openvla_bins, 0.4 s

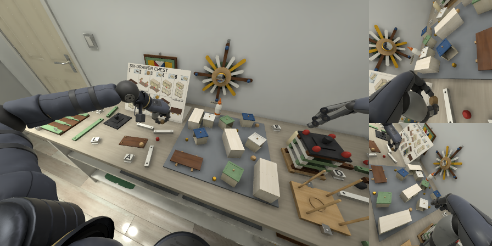R 357 39 281, 0 75 67, -28 -64 72, 96, tips 15 -12 123, 21 106 124, 4 106 125, -13 107 122, -28 104 102. L -107 -9 594, -10 56 82, -93 25 -28, 8, tips 15 -30 125, 15 -62 126, 7 -45 63, -10 -43 56, -22 -42 51. Base. Head 19 42. Camera 497, 0 -75 -66

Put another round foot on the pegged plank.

128 128 128 128 128 128 255 128 128 128 128 128 128 128 128 128 128 128 128 128 128 128 63 168 136 128 117 118 0 128 128 128 128 128 128 128 128 128 128 128 128 128 128 128 128 128 128 128 128
